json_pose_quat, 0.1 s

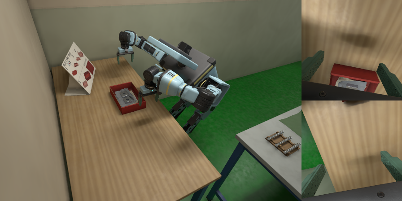R 388 -426 983, 0 0 -100, 99 -12 0, 108. L 497 100 973, 0 -5 -100, 99 -11 0, 104. Base. Camera 998 805 1688, -46 -63 -63, -83 55 6
{"right": {"position": [0.388, -0.426, 0.983], "rotation": [0.001, 0.749, 0.663, 0.000], "gripper": 0.108}, "left": {"position": [0.497, 0.100, 0.973], "rotation": [0.017, 0.744, 0.667, -0.016], "gripper": 0.104}, "base": [0.000, 0.000, 0.000]}

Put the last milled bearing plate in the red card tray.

{"right": {"position": [0.387, -0.426, 0.983]}, "left": {"position": [0.492, 0.130, 0.977], "rotation": [0.011, 0.744, 0.668, -0.010], "gripper": 0.108}}
